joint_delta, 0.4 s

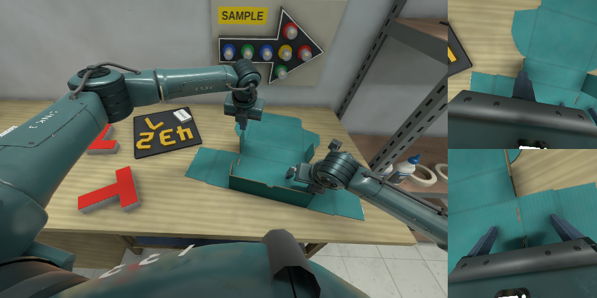R joints 50 38 -70 108 32 -80 66, 500 -147 18, 49 -1 -87, -2 -100 0, 110. L joints 85 19 -91 73 -108 77 -125, 600 86 110, 29 1 -96, -2 -100 -1, 0. Torso joints 379. Base. Head 15 46. Camera 104 21 508, 67 18 -72, 26 -97 0

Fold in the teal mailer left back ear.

R491496492483492515500501 L491409509288518463379500 T499 B500500500 E499500
